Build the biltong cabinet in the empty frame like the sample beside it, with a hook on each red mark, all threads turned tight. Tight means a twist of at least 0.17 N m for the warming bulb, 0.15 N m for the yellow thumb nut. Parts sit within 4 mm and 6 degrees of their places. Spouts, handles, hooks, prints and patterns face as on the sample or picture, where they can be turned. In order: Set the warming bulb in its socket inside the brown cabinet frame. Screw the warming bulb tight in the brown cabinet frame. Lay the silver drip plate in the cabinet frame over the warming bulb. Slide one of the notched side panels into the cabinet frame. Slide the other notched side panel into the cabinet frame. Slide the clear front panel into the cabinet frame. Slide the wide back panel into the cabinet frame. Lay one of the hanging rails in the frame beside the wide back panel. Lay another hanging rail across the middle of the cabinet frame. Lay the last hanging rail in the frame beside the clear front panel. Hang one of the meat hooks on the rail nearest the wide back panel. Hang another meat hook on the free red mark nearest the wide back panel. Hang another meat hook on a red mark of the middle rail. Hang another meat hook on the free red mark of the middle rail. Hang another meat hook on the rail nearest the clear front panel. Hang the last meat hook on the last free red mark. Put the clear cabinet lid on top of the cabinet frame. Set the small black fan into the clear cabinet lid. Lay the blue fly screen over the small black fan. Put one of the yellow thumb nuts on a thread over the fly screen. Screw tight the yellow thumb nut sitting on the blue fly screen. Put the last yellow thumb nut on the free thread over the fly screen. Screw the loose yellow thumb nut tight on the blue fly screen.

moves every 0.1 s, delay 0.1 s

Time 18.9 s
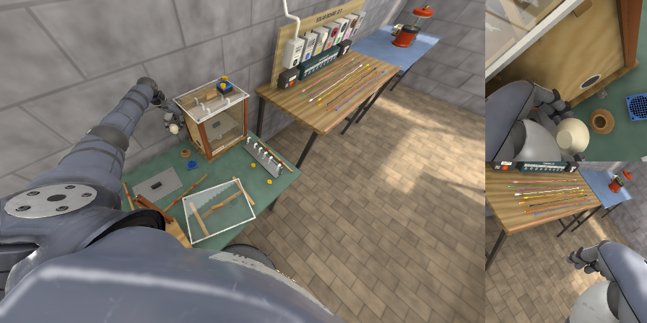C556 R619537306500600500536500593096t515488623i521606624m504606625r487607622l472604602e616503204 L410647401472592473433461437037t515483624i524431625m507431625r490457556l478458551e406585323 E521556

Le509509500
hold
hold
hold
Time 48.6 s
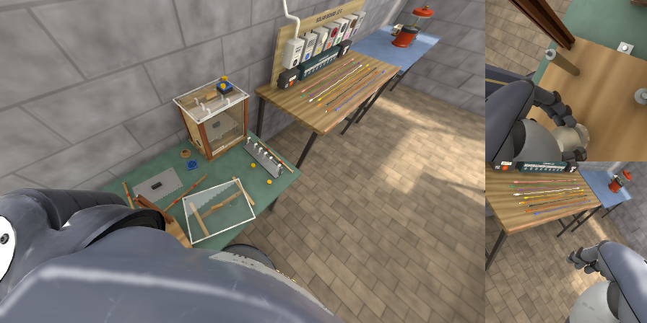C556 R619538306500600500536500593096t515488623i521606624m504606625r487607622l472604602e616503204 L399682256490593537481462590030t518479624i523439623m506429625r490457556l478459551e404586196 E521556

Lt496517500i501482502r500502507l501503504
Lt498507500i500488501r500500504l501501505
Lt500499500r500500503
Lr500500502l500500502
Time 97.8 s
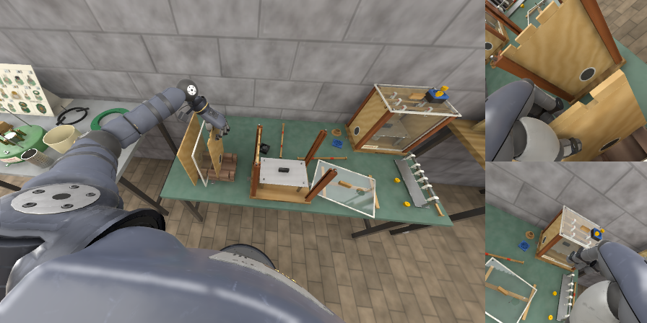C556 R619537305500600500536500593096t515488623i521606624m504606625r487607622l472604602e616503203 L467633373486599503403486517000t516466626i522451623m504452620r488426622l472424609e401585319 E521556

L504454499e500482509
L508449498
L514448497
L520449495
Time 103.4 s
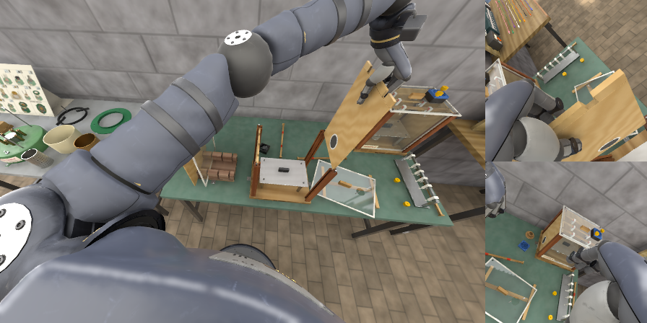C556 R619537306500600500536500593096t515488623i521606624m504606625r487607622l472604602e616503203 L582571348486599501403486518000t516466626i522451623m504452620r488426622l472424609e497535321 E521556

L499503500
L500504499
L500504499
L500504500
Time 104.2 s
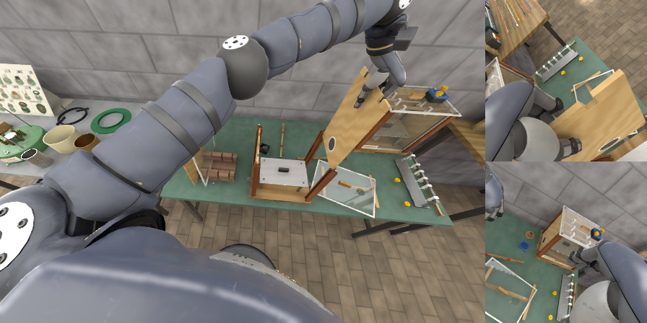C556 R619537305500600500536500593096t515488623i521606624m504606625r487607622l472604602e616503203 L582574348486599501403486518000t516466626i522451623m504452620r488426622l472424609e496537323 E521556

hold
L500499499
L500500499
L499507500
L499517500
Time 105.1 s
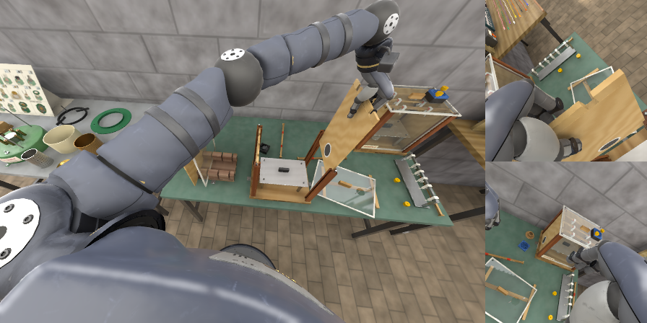C556 R619537306500600500536500593096t515488623i521606624m504606625r487607622l472604602e616503203 L582585348486599501403486518000t516466626i522451623m504452620r488426622l472424609e494544325 E521556

L500544500e498522502
L500544499e498521500
L499543499e500520500
L499543499
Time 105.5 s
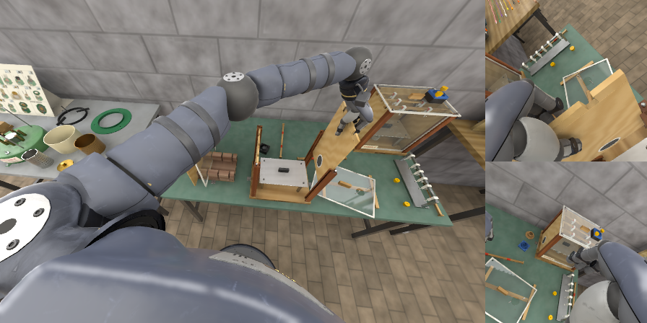C556 R619538306500600500536500593096t515488623i521606624m504606625r487607622l472604602e616503203 L582605348485599501403486518000t516466626i522451623m504452620r488426622l472424609e493555326 E521556

L500543500500499500500
L500543500
L500542500
L500539500
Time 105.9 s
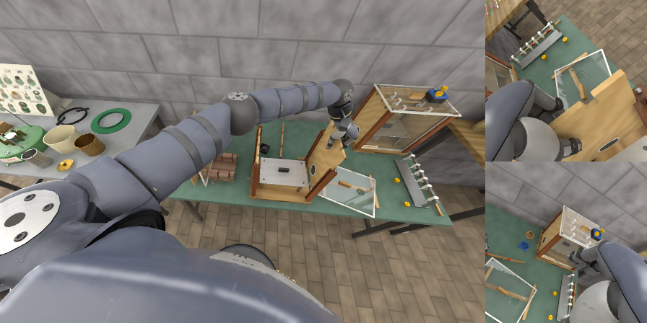C556 R619537305500600500536500593096t515488623i521606624m504606625r487607622l472604602e616503203 L582624348485599501403485518000t516466626i522451623m504452620r488426622l472424609e494564324 E521556

L500531499
L500523500
L500514500
L500509500
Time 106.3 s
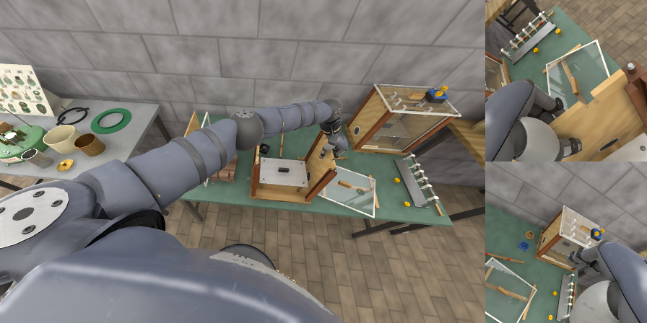C556 R619538306500600500536500593096t515488623i521606624m504606625r487607622l472604602e616503203 L582638348485599501403485518000t516466626i522451623m504452620r488426622l472424609e498572319 E521556

L500506500
L500505499
L499503500
hold
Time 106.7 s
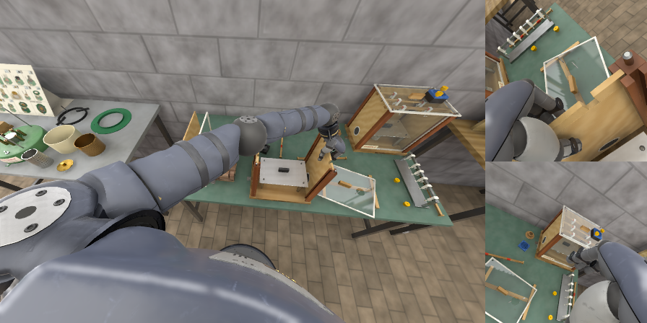C556 R619537306500600500536500593096t515488623i521606624m504606625r487607622l472604602e616503203 L582642348485599501403485518000t516466626i522451623m504452620r488426622l472424609e499573317 E521556

L500500500
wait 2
Lt497494498i499502499m500500501
Lt499498499i499500499m501500500
Lt500501500i500499500m500499500r500499500l500499500
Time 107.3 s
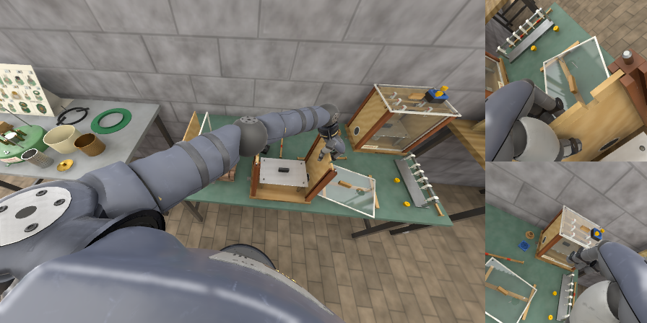C556 R619537306500600500536500593096t515488623i521606624m504606625r487607622l472604602e616503203 L582642348485599501403485518000t516466626i522451623m504452620r488426622l472424609e500573317 E521556

Lt500501500i501499500m500498499r500497500l500497500
Lt500502500i501497500m499497500r500496500l500496500
Lt500503499i501497500m499497500
Lm500499500r500501500l500501500
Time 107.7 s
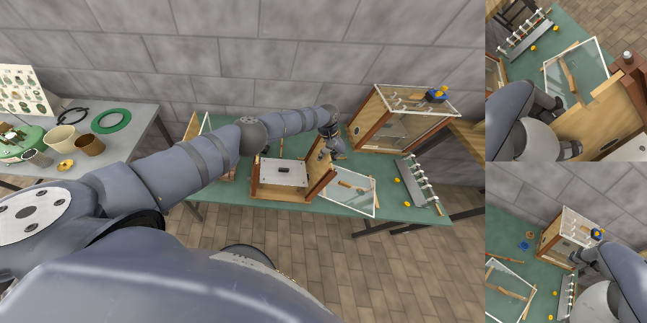C556 R619537306500600500536500593096t515488623i521606624m504606625r487607622l472604602e616503203 L582642348485599501403485518005t516469626i523448623m504449620r488423622l472422609e500573317 E521556

Lt500501499i500498501m500498502r500504500l500504500
Lt500498500i499496502m500496504r500506500l500506500
Lt499497499i498496502m500494504r500507500l500506500
Lt499496499i499496501r500507500l500506500
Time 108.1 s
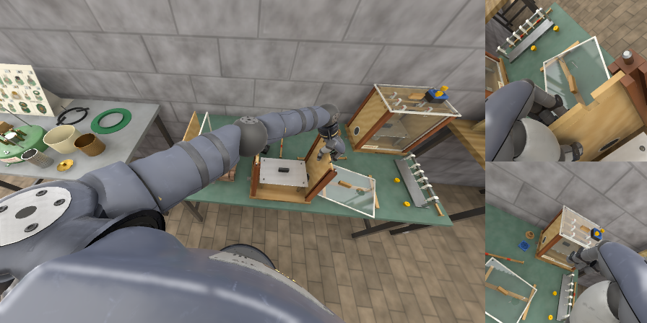C556 R619537306500600500536500593096t515488623i521606624m504606625r487607622l472604602e616503203 L582642348485599501403485518010t516471625i523445624m504446622r488426622l472424609e500573317 E521556

Lm500497501r500507500l501506500
Lm500498501r500506500l501506500
L500499500t500503500i500494501m500494501r500500499l501500500
L500491500t500505500i499493501m500493501r500499500l500499500
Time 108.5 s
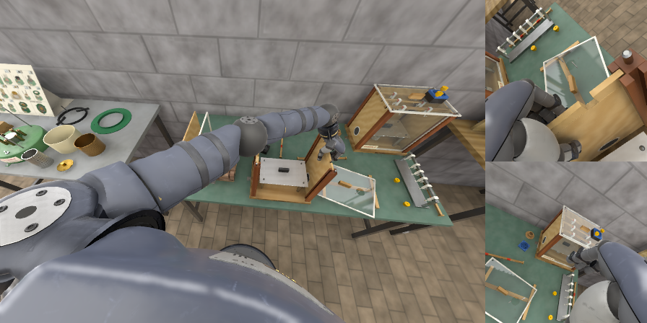C556 R619537306500600500536500593096t515488623i521606624m504606625r487607622l472604602e616503203 L582642348485599501403485518012t515468625i522441625m504441625r488434622l473432609e500573317 E521556

L500482500t500506499m500494500r500498500
L499474500t500503500
L499468500e492483513
L499465501t500499500e494478512
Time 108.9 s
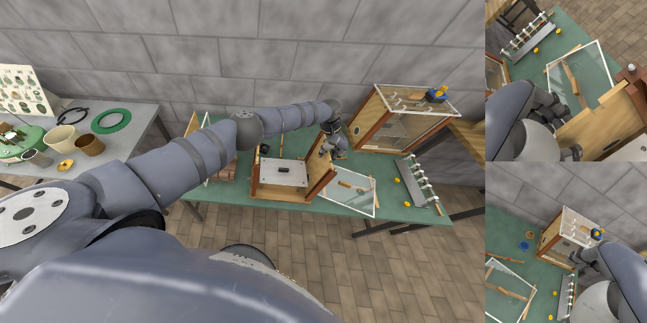C556 R619538306500600500536500593096t515488623i521606624m504606625r487607622l472604602e616503203 L582635348486599501403486517024t515473624i521434626m504434625r488433622l473431609e496571320 E521556

L498466500t500499500e493482511
L490471501e482487515
L479476504e473489521
L465483508e459492525
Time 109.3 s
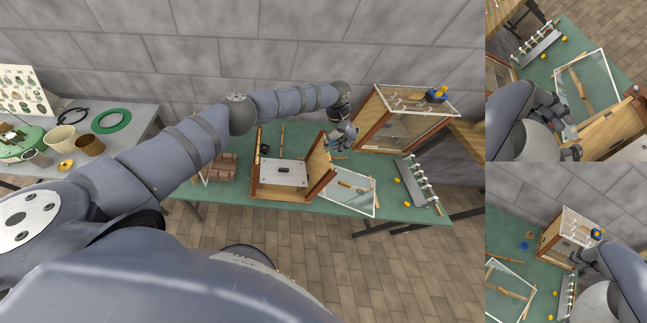C556 R619538306500600500536500593096t515488623i521606624m504606625r487607622l472604602e616503204 L581622348485599501403486518024t515473624i521434626m504434625r488433622l473431609e491563326 E521556

L455489510e451495525
L448493511e448496523
L446495511
L446497510
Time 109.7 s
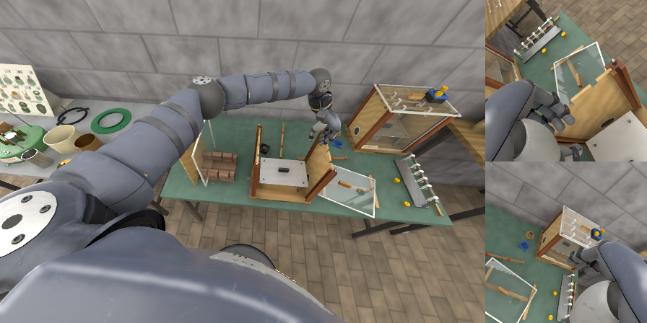C556 R619538305500600500536500593096t515488623i521606624m504606625r487607622l472604602e616503203 L563616352486599501403486517024t515473624i521434626m504434625r488433622l473431609e472560336 E521556

L446498510
L446499511
L446499512e451499501
L446500512500500500500e452497498
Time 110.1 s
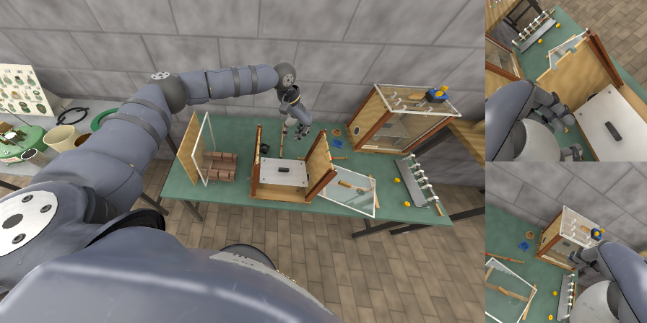C556 R619537306500600500536500593096t515488623i521606624m504606625r487607622l472604602e616503203 L540614356486599501403486517024t515473624i521434626m504434625r488433622l473431609e448561341 E521556

L446500512e453498495
L447501511e457499493
L447501511
L446501511500501501500
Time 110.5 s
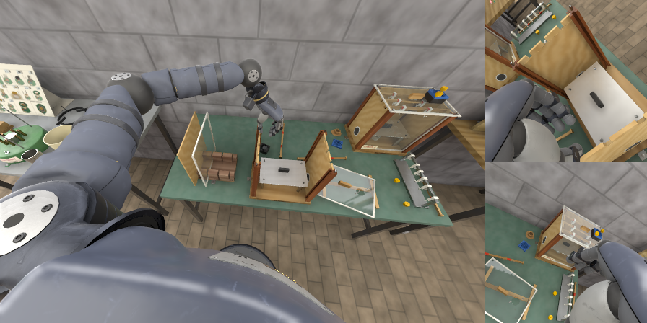C556 R619538305500600500536500593096t515488623i521606624m504606625r487607622l472604602e616503203 L517615362486599502402486517024t515473624i521434626m504434625r488433622l473431609e427560339 E521556

L446500511
L447499511500500500500
L446500511e463496482
L446500510e468494483
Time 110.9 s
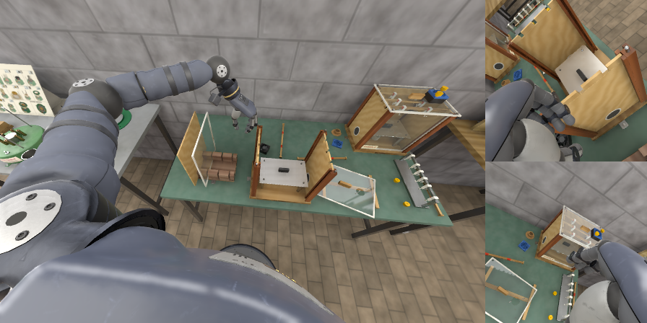C556 R619538306500600500536500593096t515488623i521606624m504606625r487607622l472604602e616503203 L493615367486599502403486518024t515473624i521434626m504434625r488433622l473431609e410561333 E521556

L447500510
L447501510
L448503510
L454505509
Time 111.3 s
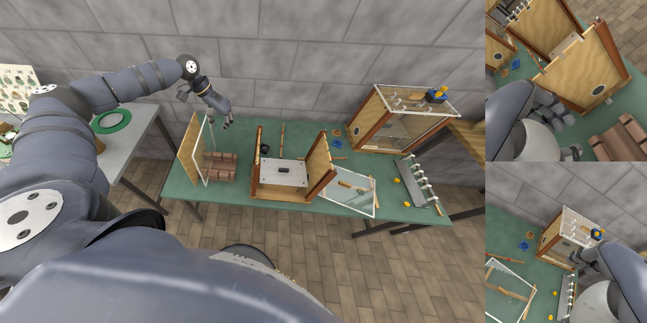C556 R619538306500600500536500593096t515488623i521606624m504606625r487607622l472604602e616503203 L470615371486599502403486518024t515473624i521434626m504434625r488433622l473431609e397559325 E521556

L462507507
L475509505501500500500
L487511503
L495507501
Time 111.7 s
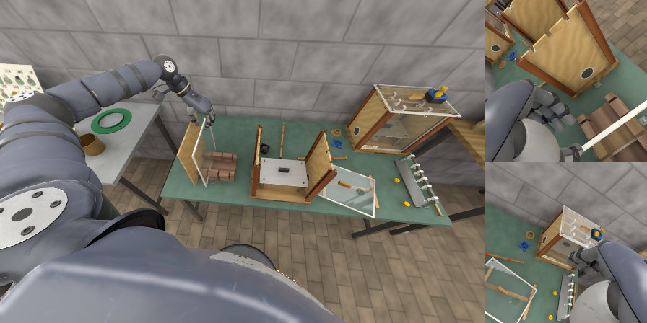C556 R619538306500600500536500593096t515488623i521606624m504606625r487607622l472604602e616503203 L454618374486599502403486518024t515473624i521434626m504434625r488433622l473431609e390560319 E521556

hold
hold
hold
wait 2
L501500501
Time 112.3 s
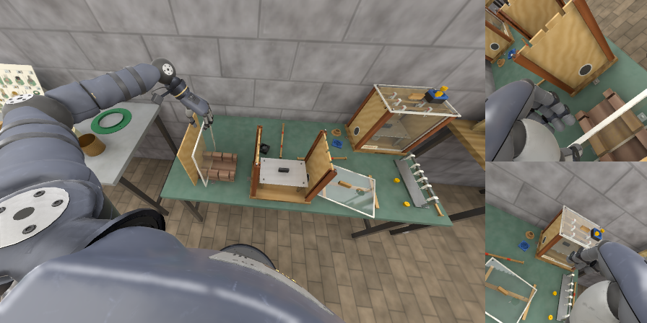C556 R619538306500600500536500593096t515488623i521606624m504606625r487607622l472604602e616503203 L452620375486599503403486518024t515473624i521434626m504434625r488433622l473431609e390560319 E521556

hold
hold
hold
L500508499
L500518499
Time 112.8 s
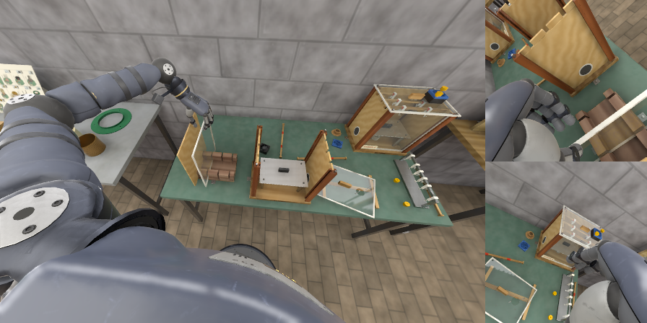C556 R619538306500600500536500593096t515488623i521606624m504606625r487607622l472604602e616503203 L453620375486599503403486518024t515473624i521434626m504434625r488433622l473431609e390560319 E521556

L500527500e503505502
L500531501
L500532501
L500531499
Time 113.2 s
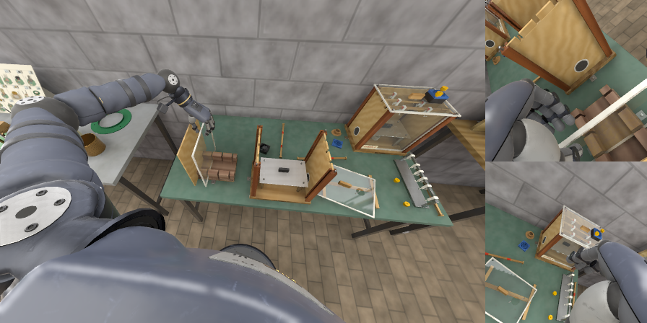C556 R619538305500600500536500593096t515488623i521606624m504606625r487607622l472604602e616503203 L453630375486599503403486518024t515473624i521434626m504434625r488433622l473431609e391562320 E521556

L500524499
L500517500
L500512500
L500510500
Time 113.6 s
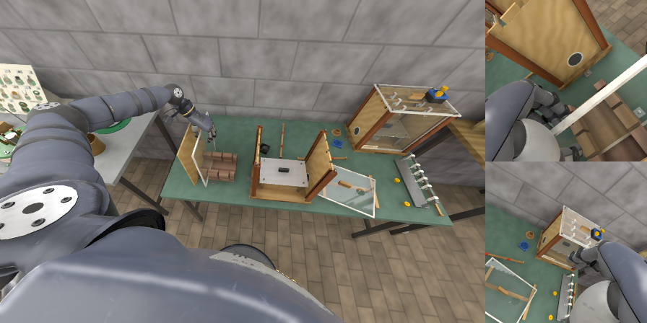C556 R619538306500600500536500593096t515488623i521606624m504606625r487607622l472604602e616503203 L453641375486599503403486518024t515473624i521434626m504434625r488433622l473431609e393567320 E521556

L500506500
hold
hold
hold
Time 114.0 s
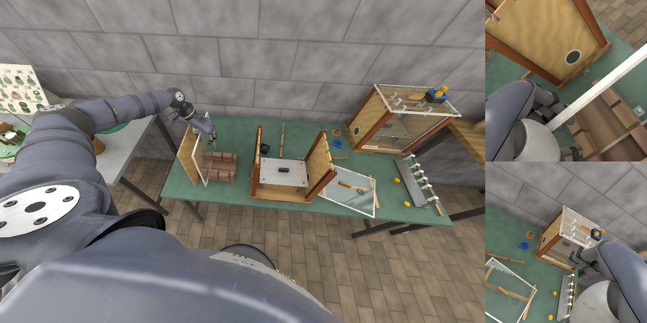C556 R619538306500600500536500593096t515488623i521606624m504606625r487607622l472604602e616503203 L453644375486599503403486518024t515473624i521434626m504434625r488433622l473431609e394568321 E521556

Lt501486499i500512498m501513497r500493500l500493500
Li500514497
Li500514496m501513496r500494500
Lt501493499i500511496m500509497
Lt501490498i499514494m500512495
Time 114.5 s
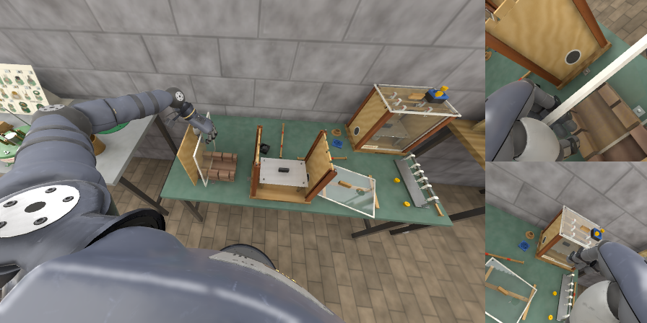C556 R619538306500600500536500593096t515488623i521606624m504606625r487607622l472604602e616503203 L453644375486599503403486518003t516463624i521445624m505446622r488426622l473425609e393568321 E521556

Lt501485497i499514494m501513494
Lt501479494i499515493m501514492
Lt502473491i499515493m503514491
Lt501470489i499515492m503513490
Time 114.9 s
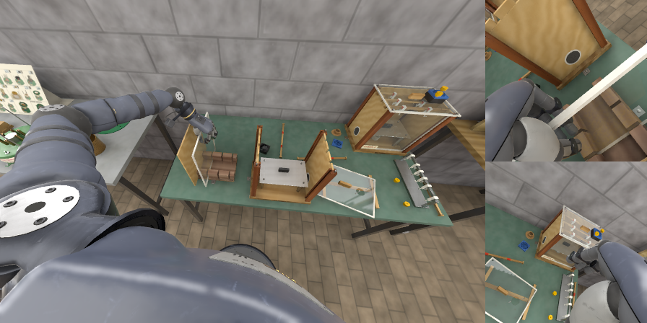C556 R619538306500600500536500593096t515488623i521606624m504606625r487607622l472604602e616503204 L453644375486599503403486518000t515466626i520450622m502452621r488426622l472424609e393568321 E521556

Li500516491m501512491
hold
hold
L500492500
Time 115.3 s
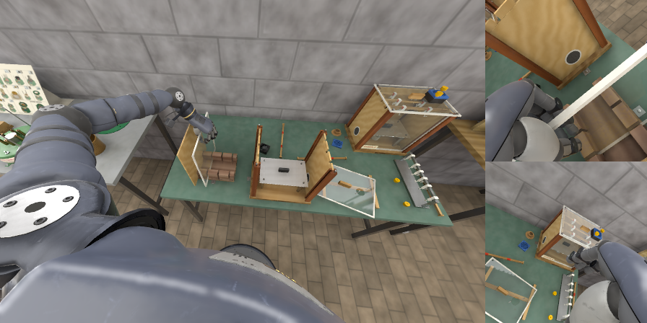C556 R619538306500600500536500593096t515488623i521606624m504606625r487607622l472604602e616503203 L453644375486599503403486518000t516466626i521451622m505452621r488426622l472424609e393568321 E521556

L499483500
L500472501
L501463499500500500500
L503461497500499500500e494484498
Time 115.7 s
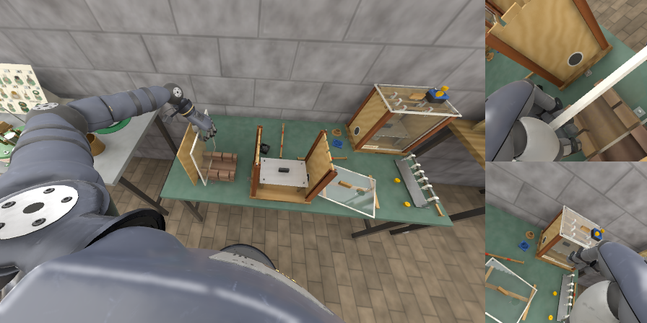C556 R619538305500600500536500593096t515488623i521606624m504606625r487607622l472604602e616503203 L453638374486599503403486518000t516466626i521451623m505452621r488426622l473424609e392566319 E521556

L506462494500497500500
L513465486500494501500
L521467479500491501500
L527469472500489500500
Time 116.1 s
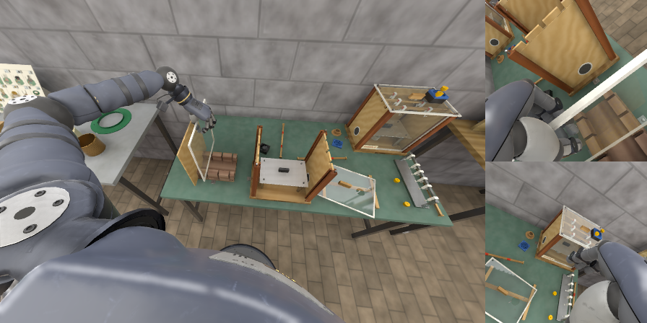C556 R619538305500600500536500593096t515488623i521606624m504606625r487607622l472604602e616503203 L455623372486599502402486513000t516466626i521451622m505452621r488426622l472424609e389560318 E521556

L531469469500487500500
L532470467500485500500
L532471467500483500500
L531472467499482500500
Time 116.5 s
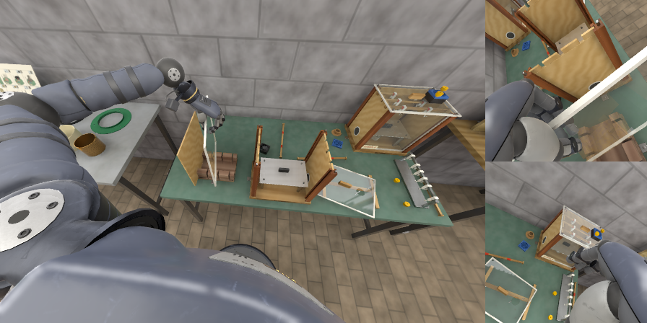C556 R619538305500600500536500593096t515488623i521606624m504606625r487607622l472604602e616503203 L468611359486599500401486494000t516466626i521451622m505452621r488426622l473424609e386556316 E521556

L530472469499481500500e504489506
L529472470500481500500
L528471470500482500500
L528471471499482500500
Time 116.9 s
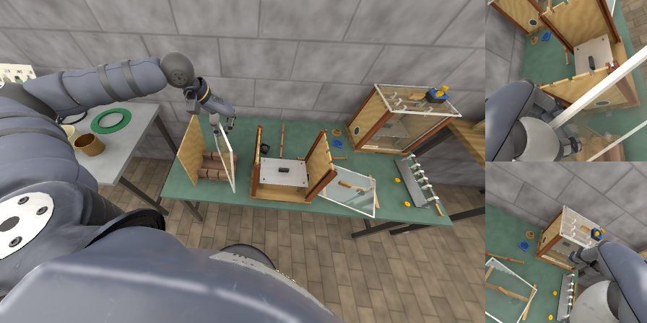C556 R619537305500600500536500593096t515488623i521606624m504606625r487607622l472604602e616503203 L480600346486599496406486468000t516466626i521451622m505452621r488426622l472424609e388552318 E521556

L527472472499481500500
L526472472500481500500
L525472472500481500500
L526471473500481500500
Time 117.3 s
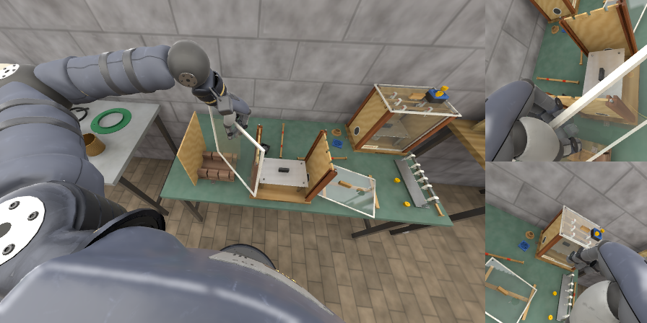C556 R619537305500600500536500593096t515488623i521606624m504606625r487607622l472604602e616503203 L492588333488599492418486444000t516466626i521451622m505452621r488426622l472424609e398548326 E521556

L527470473500481500500e544474522
L529470475499482500500e549469518
L532470478499482500500e554466514
L537470483500481500500e559467510
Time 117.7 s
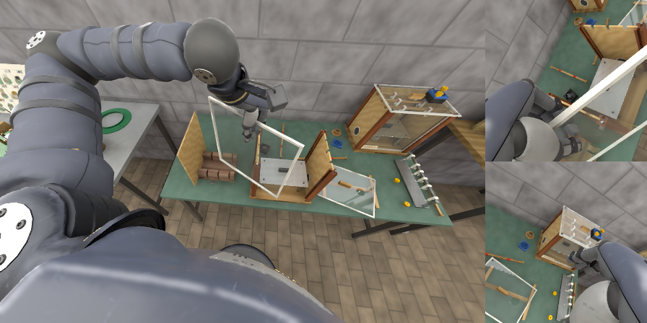C556 R619538305500600500536500593096t515488623i521606624m504606625r487607622l472604602e616503203 L503577322491599489436486424000t516466626i521451622m505452621r488426622l472424609e416537335 E521556

L541470489500482500500e560468504
L544474499500483500500e556475500
L545478509500483500500e551479496
L544485517500485500500e544486495
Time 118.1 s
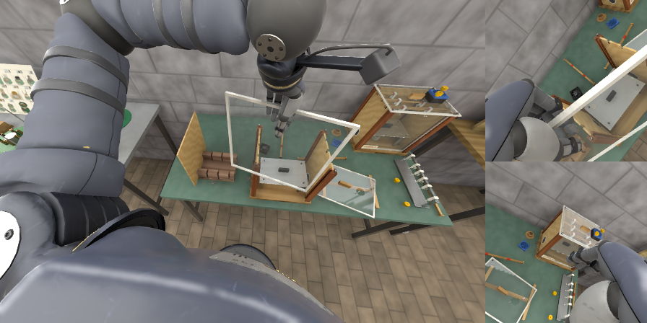C556 R619538306500600500536500593096t515488623i521606624m504606625r487607622l472604602e616503203 L521565318494599487459486410000t516466626i521451622m505452621r488426622l473424609e441525337 E521556

L541490522500487499500e537485491
L536495522500490499500e529484490
L528498519500492499500e523490492
L518503512500495499500e516499497
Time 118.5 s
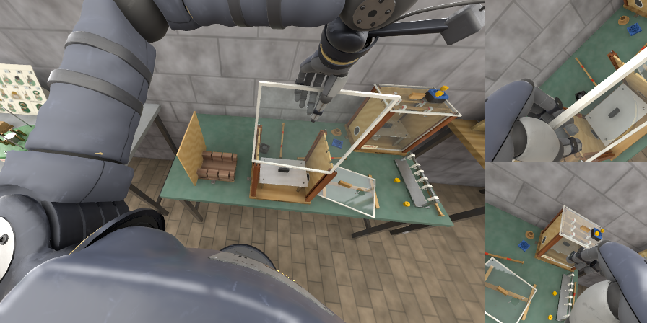C556 R619538305500600500536500593096t515488623i521606624m504606625r487607622l472604602e616503203 L539561326496599486477485404000t516466626i521451622m505452621r488426622l473424609e458518333 E521556

L509507506500497500500e509504500
L502505502e503502500
hold
hold
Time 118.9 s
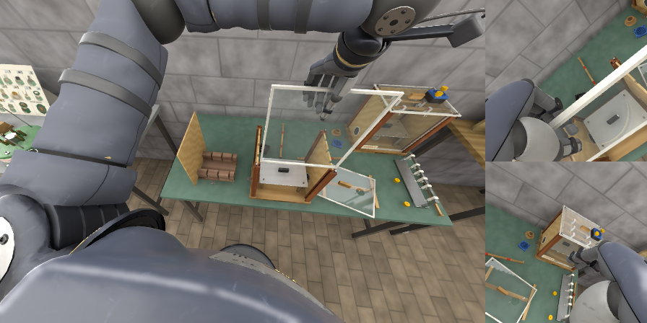C556 R619538305500600500536500593096t515488623i521606624m504606625r487607622l472604602e616503203 L544564329497599486483485403000t516466626i521451622m505452621r488426622l472424609e463519332 E521556

hold
hold
hold
L500503500501500499500
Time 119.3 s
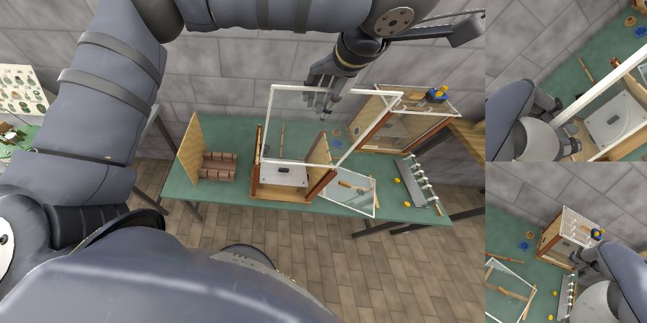C556 R619538305500600500536500593096t515488623i521606624m504606625r487607622l472604602e616503203 L544564329497599486483485403000t516466626i521451622m505452621r488426622l472424609e463518332 E521556

L500509500
L499511499
L499508499
L499504499
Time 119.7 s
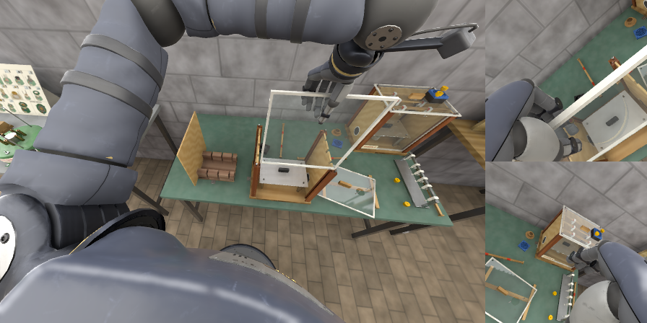C556 R619538305500600500536500593096t515488623i521606624m504606625r487607622l472604602e616503203 L545568329498599487482487402000t516466626i521451622m505452621r488426622l473424609e463520333 E521556

hold
hold
hold
hold
hold
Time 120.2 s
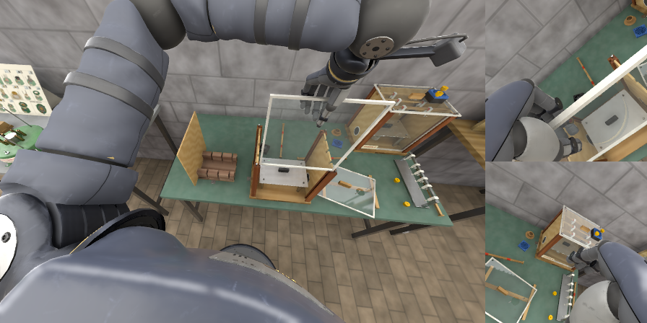C556 R619538305500600500536500593096t515488623i521606624m504606625r487607622l472604602e616503203 L544569329498599487482486402000t516466626i521451622m505452621r488426622l472424609e463521334 E521556

L499496500
hold
hold
hold
L499498499
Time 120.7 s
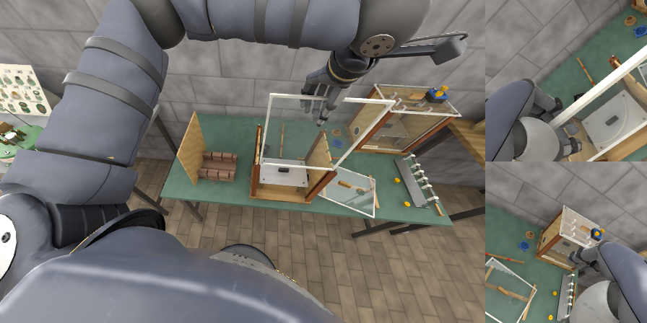C556 R619538305500600500536500593096t515488623i521606624m504606625r487607622l472604602e616503203 L544569329498599487482486402000t516466626i521451622m505452621r488426622l472424609e463521333 E521556

L499499499501499500500
L499500499
L500500499
L500500500
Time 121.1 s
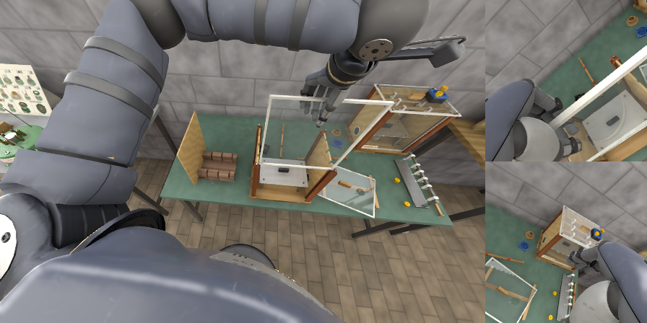C556 R619538305500600500536500593096t515488623i521606624m504606625r487607622l472604602e616503203 L544570329498599488483487402000t516466626i521451622m505452621r488426622l473424609e463521333 E521556

L500500500
L499500500
L499500499
L499501499
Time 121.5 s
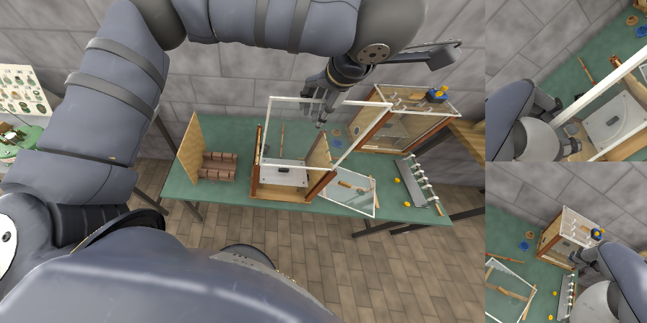C556 R619538305500600500536500593096t515488623i521606624m504606625r487607622l472604602e616503203 L544571329498599487483487402000t516466626i521451622m505452621r488426622l472424609e463521334 E521556

L499502499
L499502499
L500502499
L500502499
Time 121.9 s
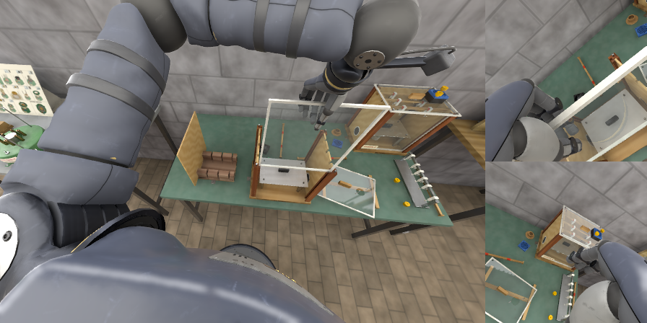C556 R619538305500600500536500593096t515488623i521606624m504606625r487607622l472604602e616503203 L544573329498599488483487402000t516466626i521451622m505452621r488426622l473424609e463522334 E521556

L500502499
L499501500
hold
hold
